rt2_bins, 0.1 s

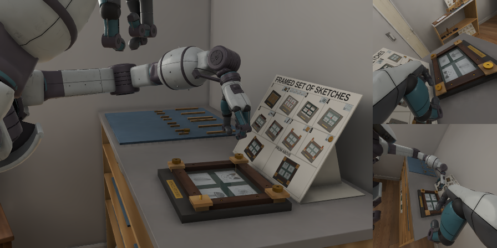R 342 -445 384, 0 0 -100, 71 71 0, 16, tips 24 32 133, 26 84 135, 8 55 93. L 758 -82 96, 1 -2 -100, 0 100 -2, 21, tips 24 -29 133, 25 -87 135, 9 -54 92. Base. Camera 167 -1109 427, 38 89 -24, 92 -39 0

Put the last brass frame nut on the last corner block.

0 128 128 128 128 128 128 220 128 128 128 128 128 128 128 128 128 126 149 129 128 128 112 208 128 128 128 128 128 128 128 128 128 128 128 128
